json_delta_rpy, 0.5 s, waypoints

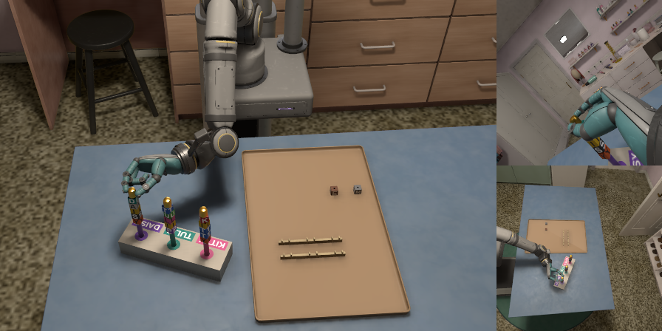R 604 -242 1018, 91 -40 -3, -40 -91 0, 5, tips 11 27 104, 13 53 105, 6 37 53. Base. Camera 1371 -81 1852, -70 5 -71, 8 100 0

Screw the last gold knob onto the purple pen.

{"arm": {"position": {"x": -2.3, "y": -2.9, "z": -2.5}, "rotation": {"roll": 0.2, "pitch": 0.9, "yaw": 53.0}, "grip": 0.11, "thumb": {"thumb_x": 1.2, "thumb_y": -3.2, "thumb_z": -0.1}, "index": {"index_x": 0.0, "index_y": 1.3, "index_z": -0.1}, "middle": {"middle_x": 0.0, "middle_y": 0.4, "middle_z": 1.6}}}
